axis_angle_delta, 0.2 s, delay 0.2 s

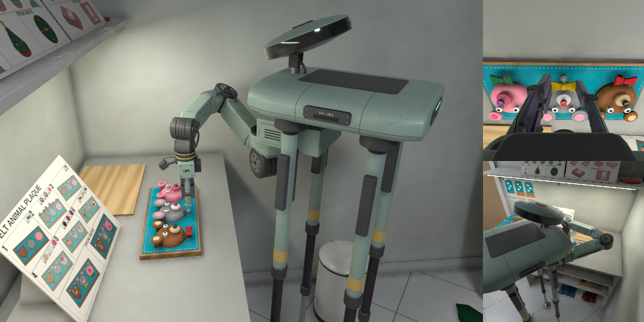R 431 186 82, 0 0 -100, -64 77 0, 43. Base. Camera -307 1060 752, 47 -77 -43, -85 -52 1

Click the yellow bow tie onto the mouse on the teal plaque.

position: 0.0 0.1 -2.0; rotation: -0.34 0.54 0.77 0.1; gripper: 3.3
base: 0.0 0.0 0.0
